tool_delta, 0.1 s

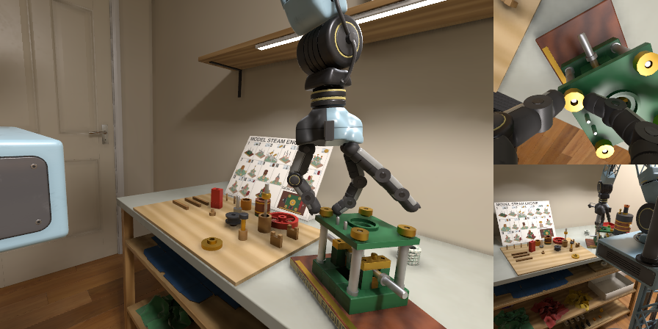R 158 131 435, 8 100 -2, 96 -9 -28, 18, tips 0 -24 175, 30 126 155, 0 18 177, -30 126 155. Camera 1096, 1 15 99, 100 -5 0

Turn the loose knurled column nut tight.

R500499499500496549485t500512495i500500500m500480491r500499500
